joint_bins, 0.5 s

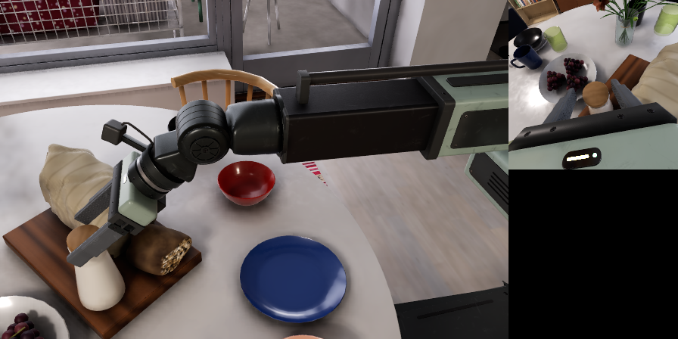R joints -86 183 -1 -42 1, 119 881 172, 7 74 -67, 100 -9 1, 72. Torso joints 565. Camera -396 747 696, 74 -19 -64, -24 -97 1

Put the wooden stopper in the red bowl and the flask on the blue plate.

129 128 129 128 127 74 128
